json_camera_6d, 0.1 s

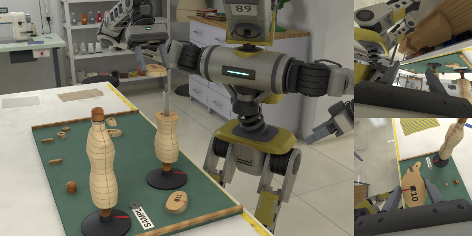R -62 -142 1106, 25 94 -22, -91 15 -39, 59. L 378 47 1094, -62 46 64, -56 31 -77, 65. Base. Camera 613, 0 -93 -38
{"right": {"position": [-0.062, -0.142, 1.106], "rotation": [0.334, -0.298, -0.894, -0.908, 0.154, -0.390], "gripper": 0.059}, "left": {"position": [0.378, 0.047, 1.094], "rotation": [0.551, 0.831, -0.070, -0.562, 0.307, -0.768], "gripper": 0.065}, "base": [0.000, 0.000, 0.000]}

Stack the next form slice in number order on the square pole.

{"right": {"position": [-0.055, -0.136, 1.093], "rotation": [0.334, -0.298, -0.894, -0.908, 0.154, -0.390], "gripper": 0.055}, "left": {"position": [0.378, 0.047, 1.094], "rotation": [0.551, 0.831, -0.070, -0.561, 0.307, -0.768], "gripper": 0.065}, "base": [0.000, 0.000, 0.000]}
